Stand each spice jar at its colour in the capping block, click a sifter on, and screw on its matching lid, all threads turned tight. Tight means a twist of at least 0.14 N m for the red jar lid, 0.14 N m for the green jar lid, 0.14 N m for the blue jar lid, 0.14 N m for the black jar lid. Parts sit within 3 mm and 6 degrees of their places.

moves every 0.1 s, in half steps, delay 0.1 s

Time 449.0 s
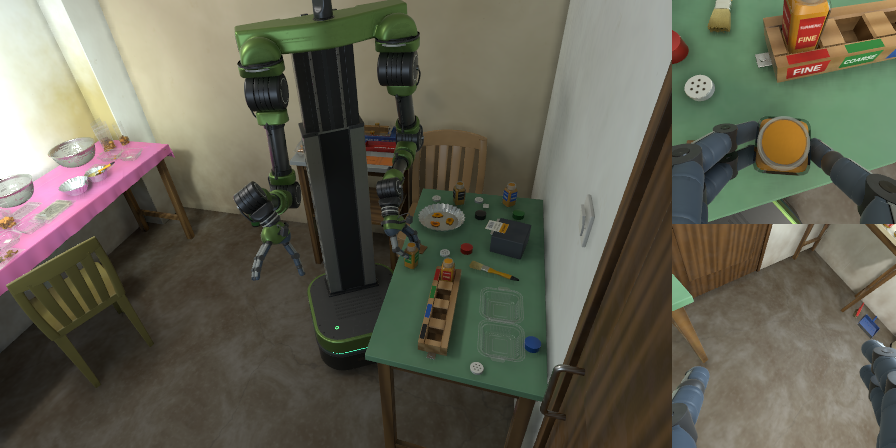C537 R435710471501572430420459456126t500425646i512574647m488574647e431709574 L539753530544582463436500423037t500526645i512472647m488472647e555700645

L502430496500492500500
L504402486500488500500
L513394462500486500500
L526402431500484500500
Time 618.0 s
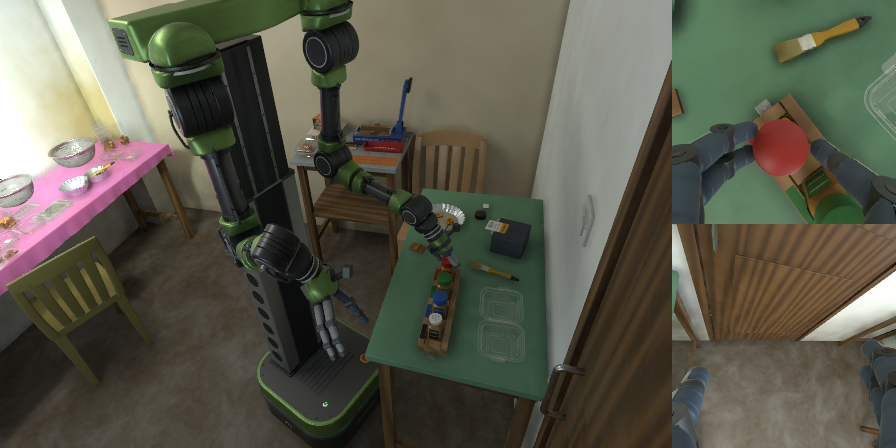C537 R488673383544572446464459416126t500425646i512574647m488574647e422672462 L566743502530592524549507413045t500532645i512469647m488470646e479672563

hold
hold
L498500502502502500500t500495500i500505500m500505500
L496500500502504500500
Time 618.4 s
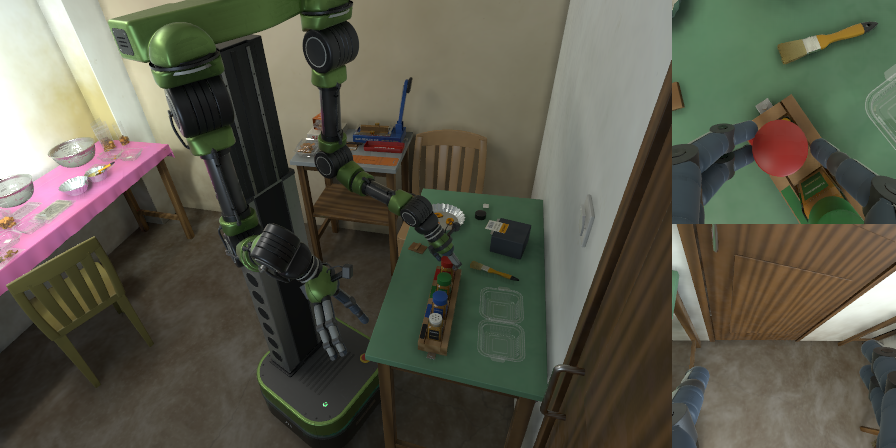C537 R488673383544572446464459416126t500425646i512574647m488574647e422672462 L566743502530592524551506414045t500532645i512469647m488470646e480672563

L496500500500508500500i500505500
L498500502500514502500t500500501i500501500m500500501
L498500504500538502500t500496499i500503499m500503499
L496500506500562502500t500492498i500506499m500506499
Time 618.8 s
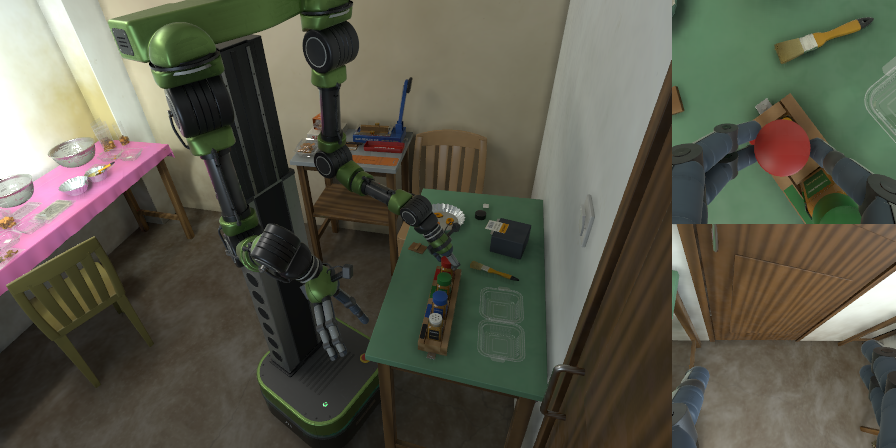C537 R488673383544572446464459416126t500425646i512574647m488574647e422672462 L566743502530592523546507412040t500529646i512472647m488472647e479672563

L494500506500582500500t500489497i500509498m500508498
L496500506500592500500t500490497
L496500506500600500500t500489497i500510498m500508498
L498500506498608500500
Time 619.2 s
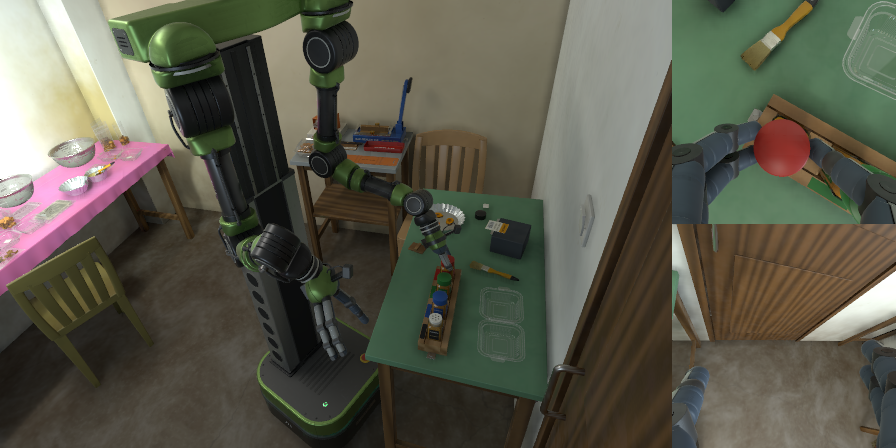C537 R488673383544572446464459416126t500425646i512574647m488574647e422672462 L565743503537593508501508400037t500527645i512473647m488474646e475671564

L500498506498620500500
L502498506498628500500
L502500506498632500500
L504500506498634500500
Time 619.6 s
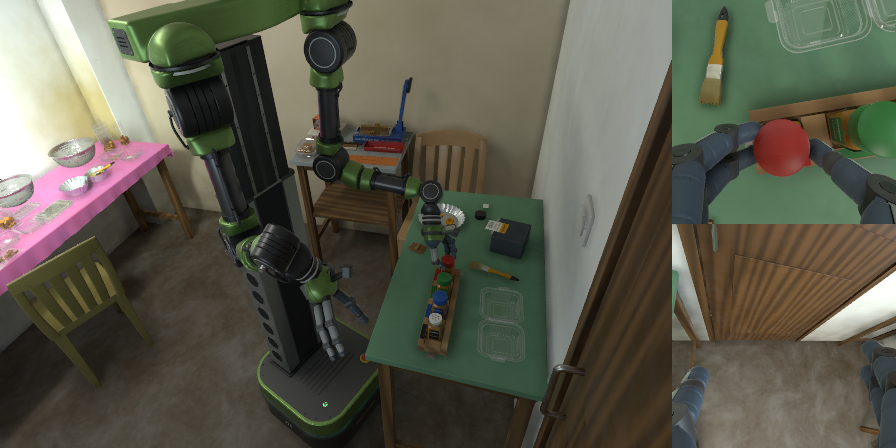C537 R488673383544572446464459416126t500425646i512574647m488574647e422672462 L565744503533593481436508424036t500527645i512473647m488474646e478672559

L504498506500634502500
L502498504500610502500
L500498504502568502500
L498498502
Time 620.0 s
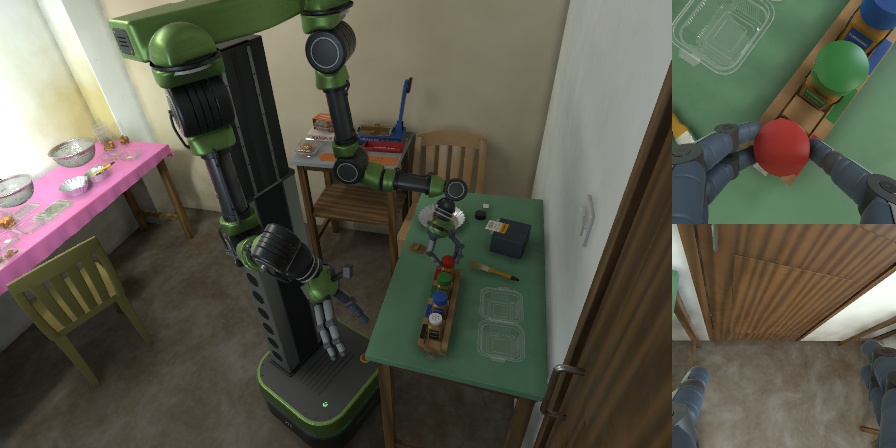C537 R489673383544572446464459416126t500425646i512574647m488574647e422672462 L565744504510592463401507489036t500527645i512473647m488473646e496673552

hold
hold
hold
hold
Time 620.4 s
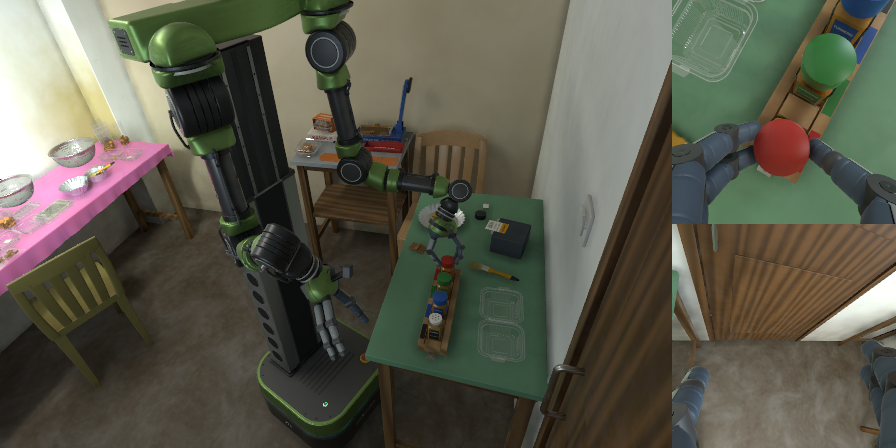C537 R488673383544572446464459416126t500425646i512574647m488574647e422672462 L565743504509593463401507492036t500527645i512473647m488473646e497672552

L500498500500498500500t500493499i500507499m500506499
L498498500500496500500t500498500i500502500m500502500
L498498500500494500500t500501500i500499500m500499500
L496498502500486500500t500502500i500498500m500498500
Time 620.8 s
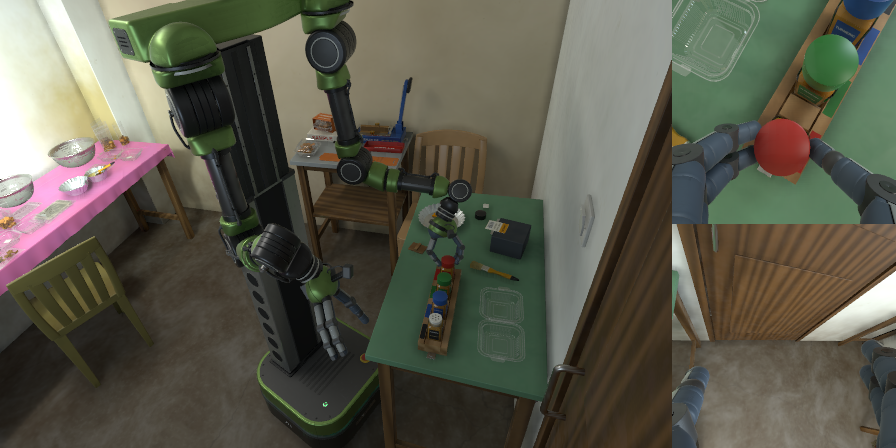C537 R488673383544572446464459416126t500425646i512574647m488574647e422672462 L565743504510593464401507491038t500527645i512472647m488473647e497672552

L496500500500450500500t500503500i500497500m500497500
L496500498500410500500
L492500496498380500500m500498500
L492498494498370500500t500501500
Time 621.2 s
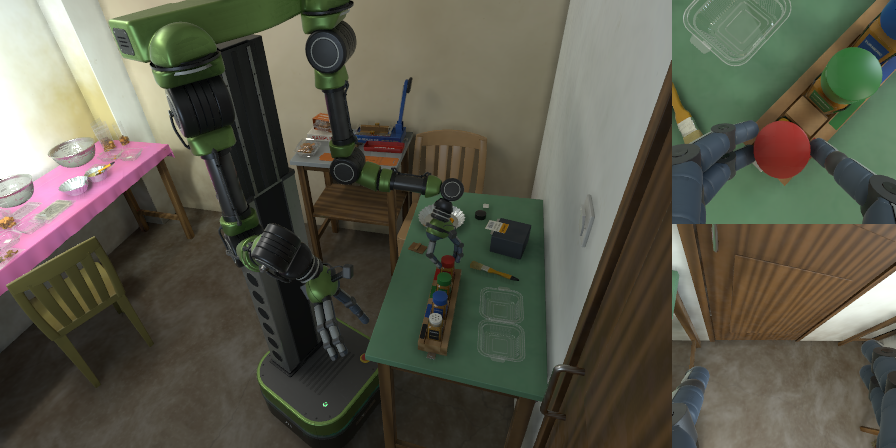C537 R488673383544572446464459416126t500425646i512574647m488574647e422672462 L565744504521593470409507459043t500530645i512470647m488470647e491673553

L494496494498366498500t500501500
L496498494498368498500t500501500
L498498494498378498500t500501500
L500498494498390498500t500501500
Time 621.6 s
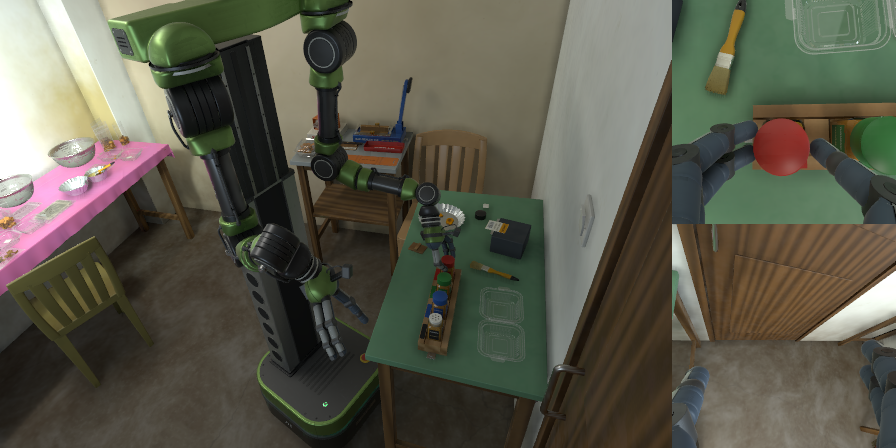C537 R488673383544572446464459416126t500425646i512574647m488574647e422672462 L565744503537593494465508407045t500531645i512469647m488469647e476672560

L502498494498398498500
L502496494498404496500
L502496494498406496500
L500496494498422496500
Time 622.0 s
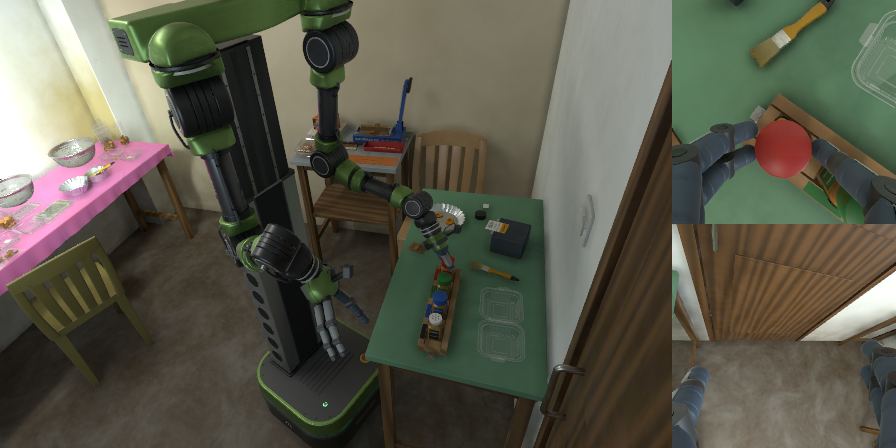C537 R488673383544572446464459416126t500425646i512574647m488574647e422672462 L565744503534593517525508404045t500532645i512469647m488469647e476672564

L502498494498450498500
hold
hold
hold
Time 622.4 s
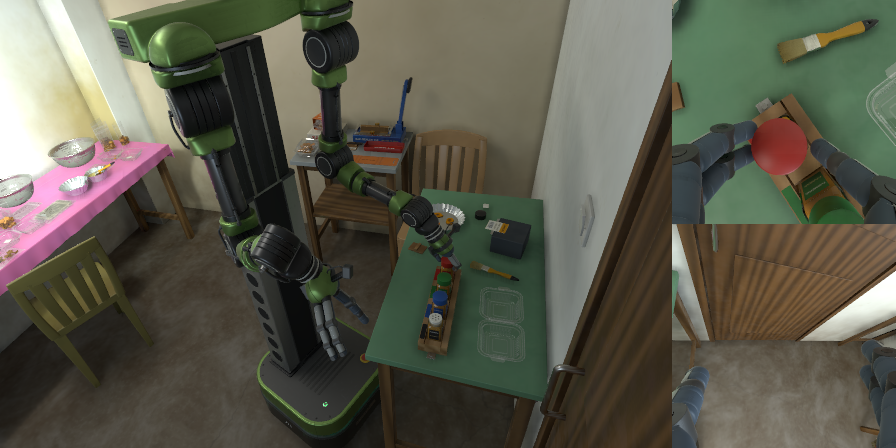C537 R488673383544572446464459416126t500425646i512574647m488574647e422672462 L566743502529592525551507414046t500532645i512469647m488469647e480672563

Li500500499
L498498502
Lt500497500i500504500m500504500
L498498504498502500500t500495500i500505500m500505500
L498498504498504500500m500505500
L498498504498506498500t500495500i500499500m500505500
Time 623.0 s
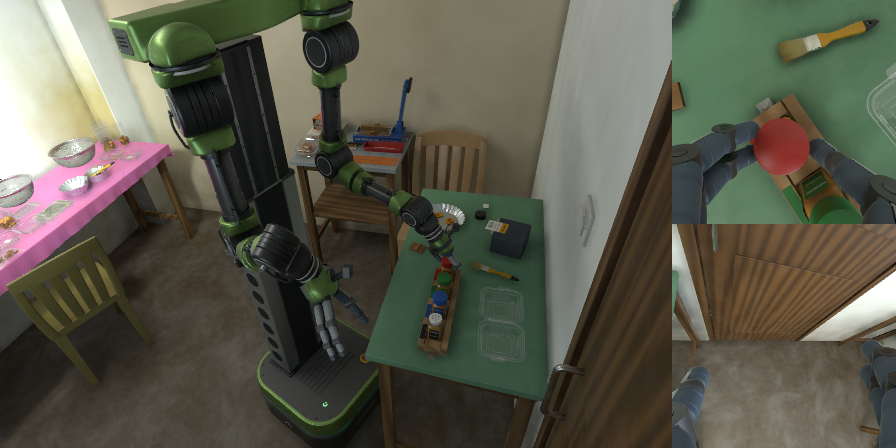C537 R488673383544572446464459416126t500425646i512574647m488574647e422672462 L565743502529593524551507414040t500529645i512471647m488472647e480672563

L500498502500512498500t500498499i500502499m500502499
L498500502500534500500t500491497i500508498m500507498
L496500504500558500500t500485495i500514496m500512496
L494500506500578500500t500483494i500515496m500514496
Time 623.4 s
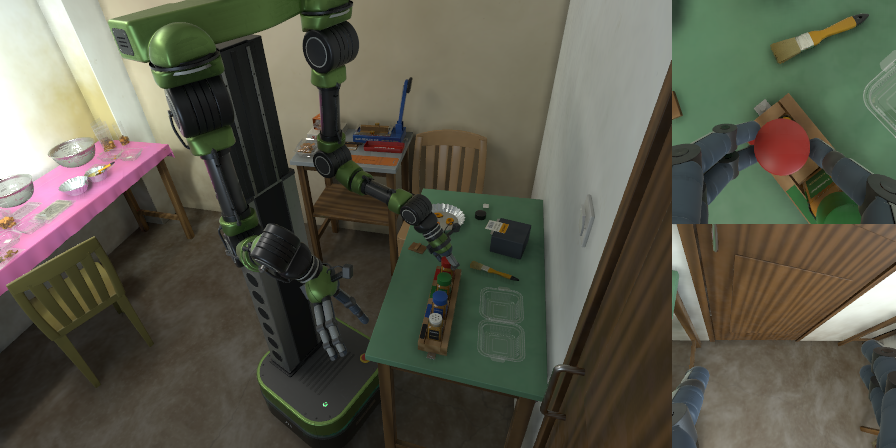C537 R488673383544572446464459416126t500425646i512574647m488574647e422672462 L565744503532592521540507409037t500527645i512472646m488473646e479672564

L496498508500590500500t500484495
L498498508500598500500
L498498506498606498500i500514497
L500498504498616498500
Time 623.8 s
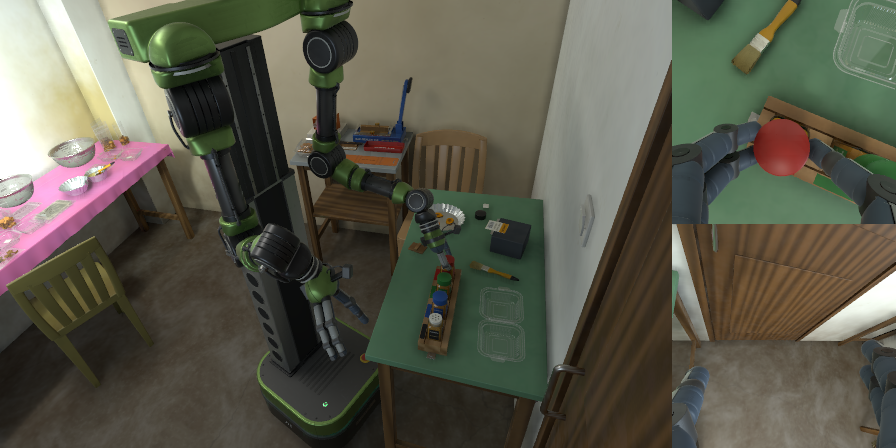C537 R488673383544572446464459416126t500425646i512574647m488574647e422672462 L565744503538593502488507401036t500526644i512473646m488474646e474671564

L500498506498626498500
L502498506500632500500
L502498508500634500500
L504498506500634500500
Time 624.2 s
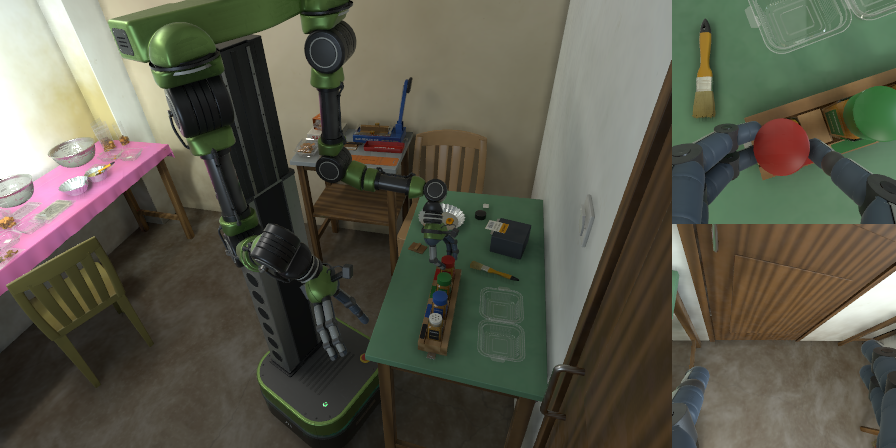C537 R488673383544572446464459416126t500425646i512574647m488574647e422672462 L565744504530592475425507435036t500526644i512473646m488474646e480672557

L502498506500618502500
L500496504502578502500
Li500516496m500510498
Li500517495m500506499
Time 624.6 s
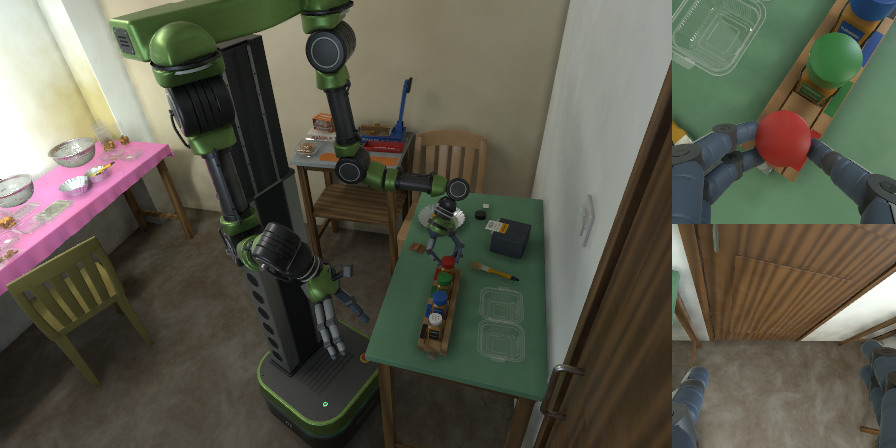C537 R489673384544572446464459416126t500425646i512574647m488574647e422672462 L565743505510592462401506489034t500526644i512472647m488479645e495673552

hold
hold
hold
hold
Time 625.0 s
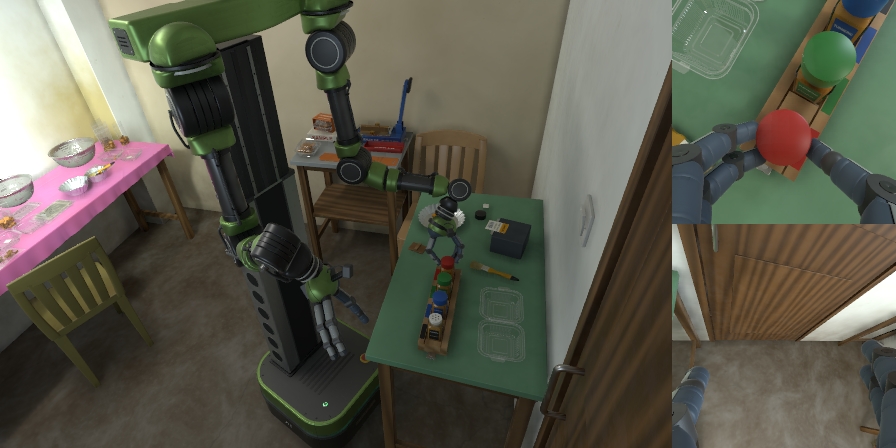C537 R488673383544572446464459416126t500425646i512574647m488574647e422672462 L565743505509592463401506491033t500526644i512472646m488479645e497673552

Lt500489497i500513497m500504500
Lt500496499i500504499m500501500
Lt500501500i500499500m500499500
Lt500502500i500498500m500498500
Lt500503500i500497500m500496500
Lt500504500i500496500m500495500
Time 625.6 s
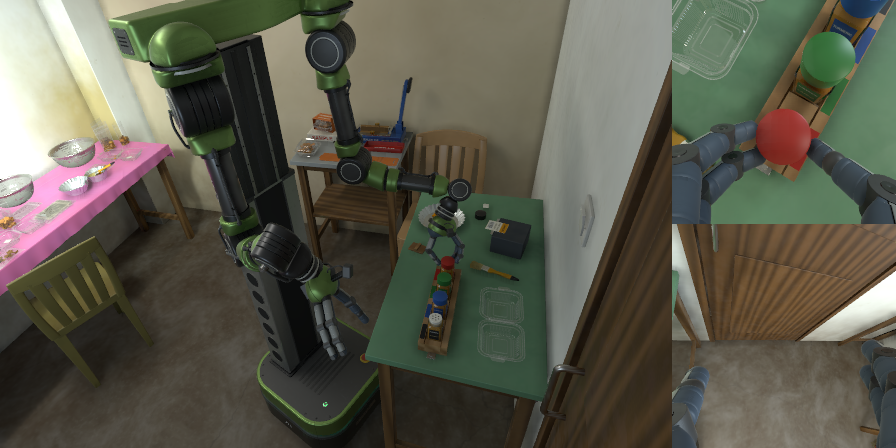C537 R488673383544572446464459416126t500425646i512574647m488574647e422672462 L565743505509592463401506492036t500527645i512470647m488478645e497673552

hold
Li500499500m500497500
Lm500499500
Li500501500
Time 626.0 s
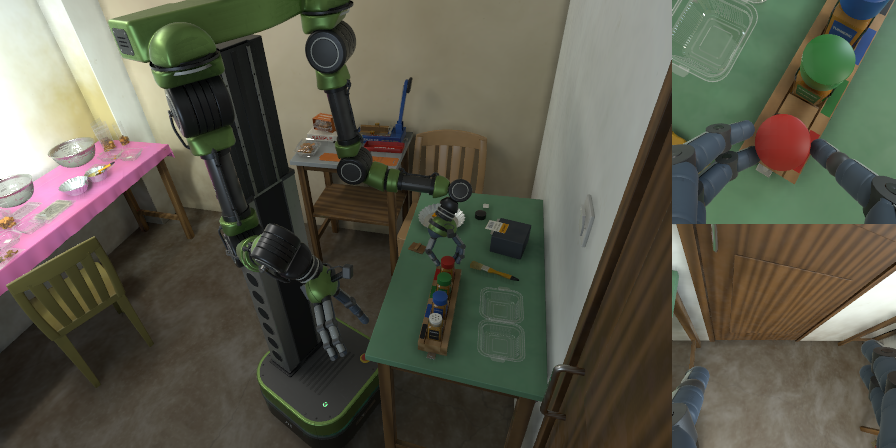C537 R488673383544572446464459416126t500425646i512574647m488574647e422672462 L565743504509592463401506492044t500531645i512467647m488473645e497672552

hold
hold
L500476500500486500500t500503500i500499500m500495501
L500450504500472500500m500494501
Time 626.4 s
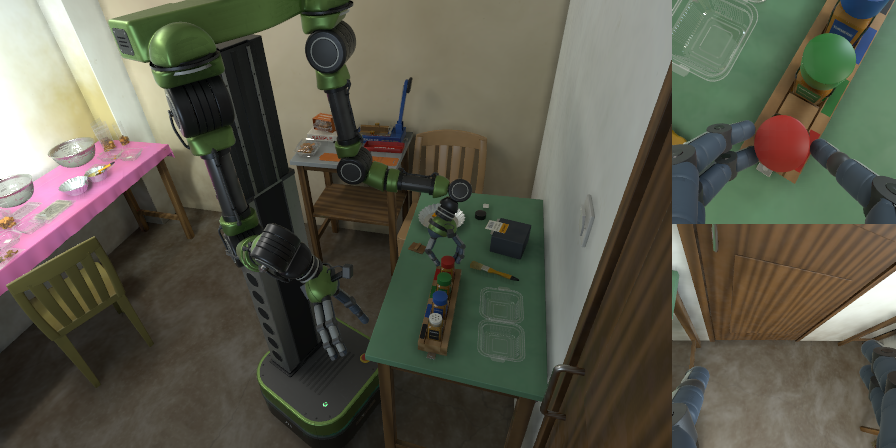C537 R488673383544572446464459416126t500425646i512574647m488574647e422672462 L565743504509592463401506492044t500531645i512467647m488473645e497672552

L511436524500454502500t500503501
L523440549500444502500t500502501m500497501
L542466575500436502500m500498501
L551494589502434502500
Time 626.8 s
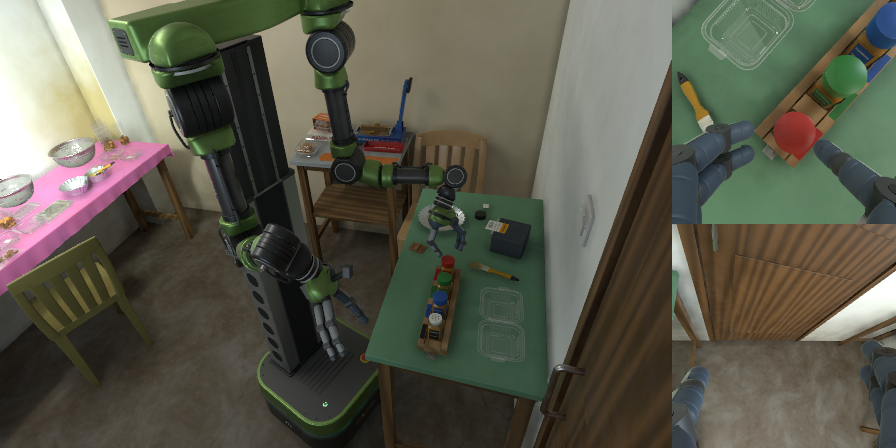C537 R488673383544572446464459416126t500425646i512574647m488574647e422672462 L569733511519593468408506461051t500535645i512466647m488467646e490673554

L557512596502434504500
L557520598500434504500
L559520598500434502500
L557520598500434502500
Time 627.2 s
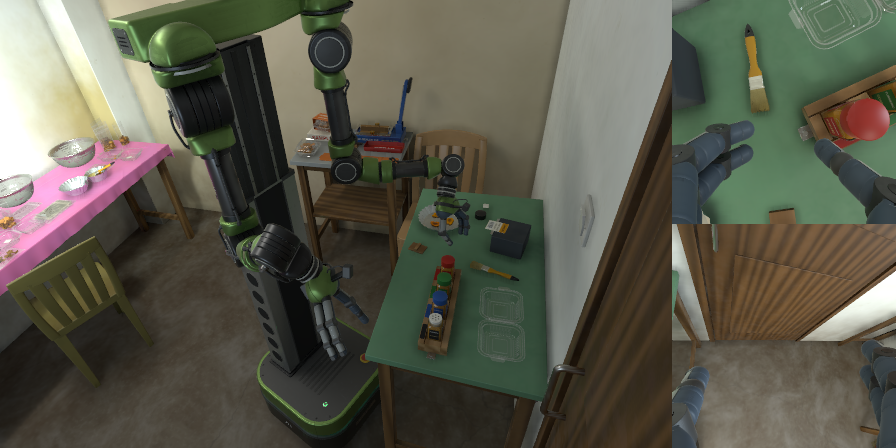C537 R488673383544572446464459416126t500425646i512574647m488574647e422672462 L578735525527593476427504432052t500535646i512466647m488466647e490673554

L557520598500434502500
L557520598500434502500
L559520596500434502500
L559520596500434502500
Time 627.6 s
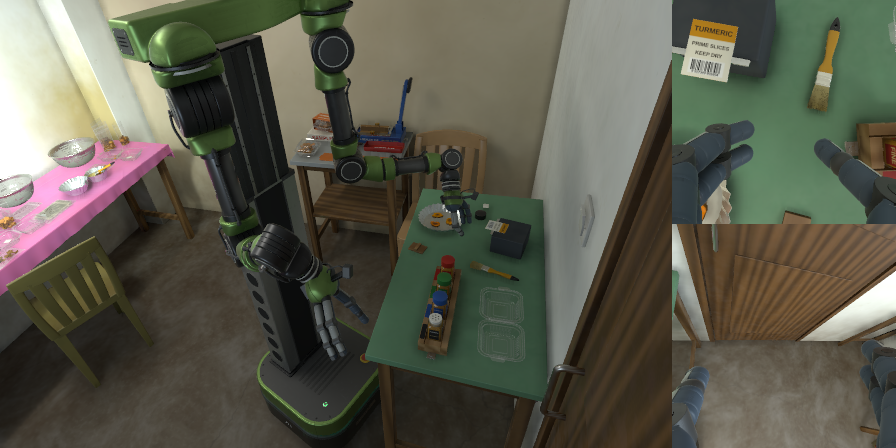C537 R488673383544572446464459416126t500425646i512574647m488574647e422672462 L588739543532594488459502409052t500535646i512466647m488466647e492673555

L559520596500434502500
L559520598500434502500
L557520598500434502500
L559518596500434502500
